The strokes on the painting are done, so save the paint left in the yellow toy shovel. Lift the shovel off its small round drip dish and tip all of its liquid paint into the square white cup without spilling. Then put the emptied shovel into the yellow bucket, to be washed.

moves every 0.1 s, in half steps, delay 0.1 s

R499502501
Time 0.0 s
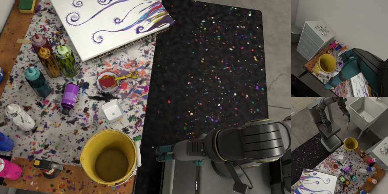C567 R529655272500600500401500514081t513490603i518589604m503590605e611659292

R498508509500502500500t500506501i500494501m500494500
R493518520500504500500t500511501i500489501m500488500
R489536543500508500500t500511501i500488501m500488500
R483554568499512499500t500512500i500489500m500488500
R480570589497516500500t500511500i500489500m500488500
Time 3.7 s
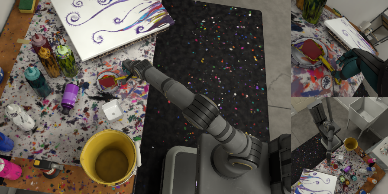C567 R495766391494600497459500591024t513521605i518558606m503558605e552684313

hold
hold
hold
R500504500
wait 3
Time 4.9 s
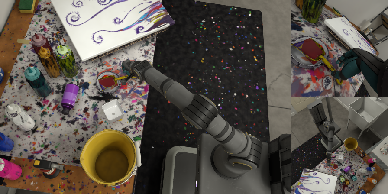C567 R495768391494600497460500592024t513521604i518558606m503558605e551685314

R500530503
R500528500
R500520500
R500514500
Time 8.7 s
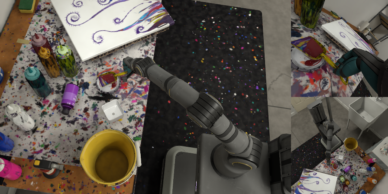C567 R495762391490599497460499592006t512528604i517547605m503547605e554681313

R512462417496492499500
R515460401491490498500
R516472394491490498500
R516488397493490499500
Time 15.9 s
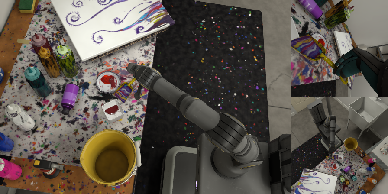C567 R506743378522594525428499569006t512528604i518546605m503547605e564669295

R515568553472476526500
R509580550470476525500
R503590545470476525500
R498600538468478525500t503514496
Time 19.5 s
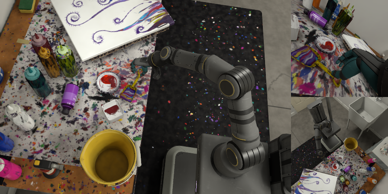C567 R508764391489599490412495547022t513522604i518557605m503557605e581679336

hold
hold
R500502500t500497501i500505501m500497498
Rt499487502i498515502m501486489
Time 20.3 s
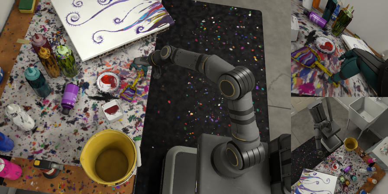C567 R508763392489599490412495547047t512500606i514581606m504537578e581679335

Rm500499495
Ri500501500m500500496
hold
hold
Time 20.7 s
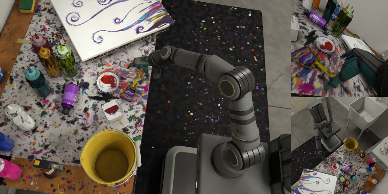C567 R508763392489599490412495547060t513490603i513589604m505536564e581679335

R485498492501506499500t500506501i500498501
R472492483501516496500t500510499i500493501
R451488470502528494500t500513494i500489496
R438486464502538491500t500513488i500489493
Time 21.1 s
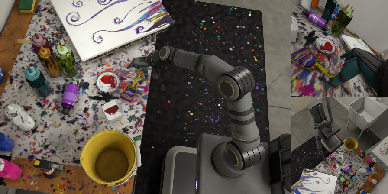C567 R506762391489599490413496549054t513495604i513586605m505537563e579678334

R429486459504544493500t500511488i500488487
R425488458505546491500t500511492i500489490
R427494459505548491500t501510496i501490494
R430500462504548490500t501508499i501491499
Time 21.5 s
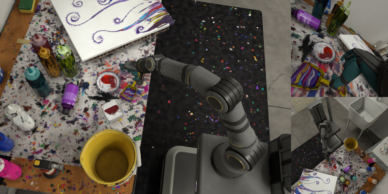C567 R496760384492599493427499568029t513511592i513568593m505537563e567676322

R434506463502548491500t501504500i501495500
R438512464502548491500t500501500i501496500
R443522465504548493500i500498500
R448532468504548493500t500501500
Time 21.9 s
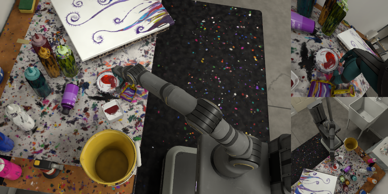C567 R485760378496600496448501585018t514518591i514560592m505537563e551682307

R456546472505548494500t500499500
R465556477505546494500t500502499i501496499m500500499
R478560483504538496500t500502500i500499500m500499500
R488552489503530497500t500502499i500498499
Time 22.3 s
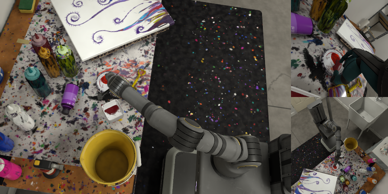C567 R477767373499600499473501596017t514518590i514558592m505537562e540696297

R496536496t500501500i500502500
hold
R500508500500502500500
hold
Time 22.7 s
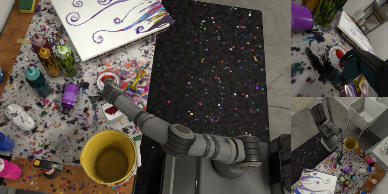C567 R475773372500600500486500599014t514520590i514558591m505536563e537704296

R501502501
hold
hold
hold
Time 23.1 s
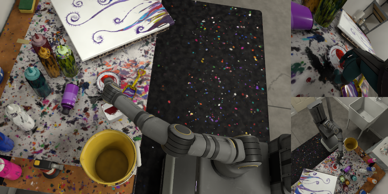C567 R475773372500600500486500599014t514520590i514559591m505536563e537704296

R500500503
hold
hold
R501502501
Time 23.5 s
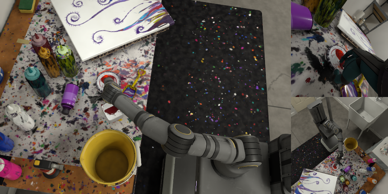C567 R475773372500600500486500599014t514520590i514559591m505536563e537704296

hold
hold
hold
hold
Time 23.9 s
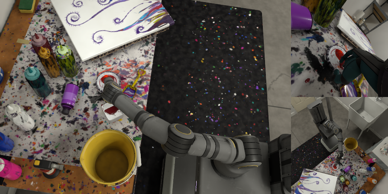C567 R475773372500600500486500599014t514520590i514559591m505536563e537704296

R500504500
R500508500
R500512497
R500516497501502501500
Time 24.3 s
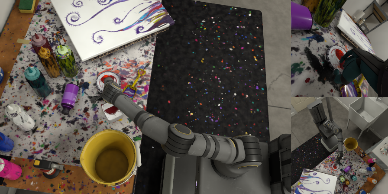C567 R475773372500600500486500599014t514520590i514559591m505536563e537704296

R501516499
R500518500
R499516501
R499516501
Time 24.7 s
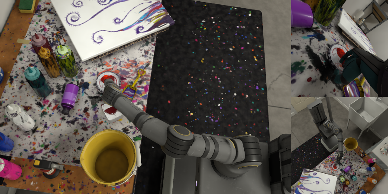C567 R475776372500600500487500599014t514520590i514559591m505536563e536706296

R500514500
R501514501
R500514500
R500514500
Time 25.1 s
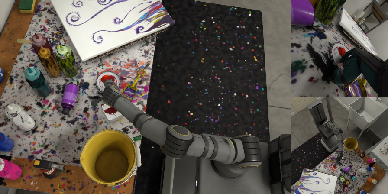C567 R475778372500600500487499599014t514520590i514559591m505536563e536706296

R500502500i499500501
hold
Ri499501502
Ri499501502m500501500
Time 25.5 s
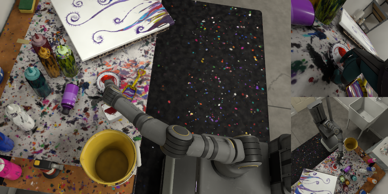C567 R475778372500600501487499599014t514520590i514558591m505536563e536706296

hold
hold
hold
Rt500503500i500497500
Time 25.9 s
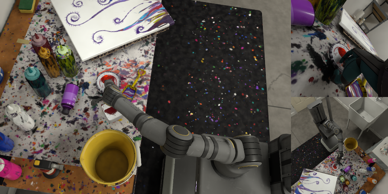C567 R475777372500600501487499599015t514520590i514559592m505537562e536706296

Rt501505500i501495500
Ri501495500
Ri500495500
Ri500495500
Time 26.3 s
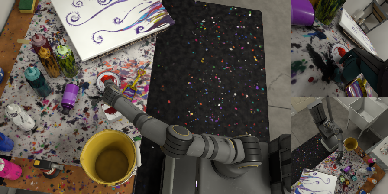C567 R475778372500600501487499599009t515524590i515555591m505537562e536706296

R500502500t500501500i501495500
Rt500502500i501496500
R500504500t500503500i501496500
Rt500503500i500496500
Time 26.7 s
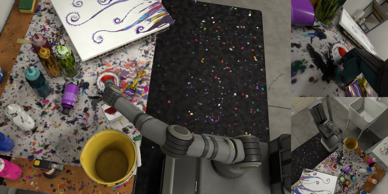C567 R475778372500600500487500599004t515526590i516549591m505537562e536706296

Rt500500499i500499500
Rt500502498i500498498m500500498
Rt500503498i500497498m500500497
Rt501505498i501495498
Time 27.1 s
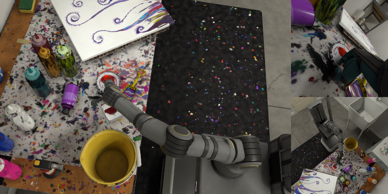C567 R475778372500600500487500599003t515527590i516548591m505537561e536706296

Rt501506498i501494498m500500497
hold
Rt500507498m500500497
Ri501494497
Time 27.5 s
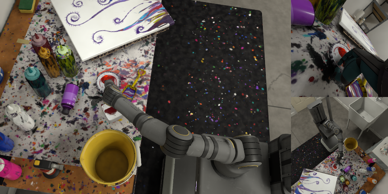C567 R475778372500600500487499599003t515526590i516547591m505537558e536706296

hold
Rm500500498
hold
hold
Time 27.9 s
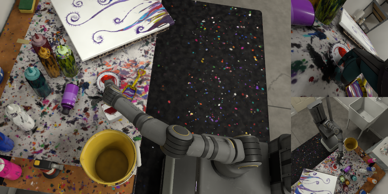C567 R475778372500600500487499599003t515527591i516548592m505537556e536706296

Rm500500498
hold
hold
R501498501495500506500
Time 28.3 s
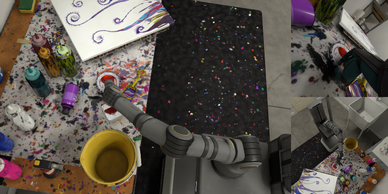C567 R475778372500600500487499599003t515527591i516548592m505537554e536706296

R501490501491498510500
R503480503487498518500
R503470503487498518500
R503466503490500515500
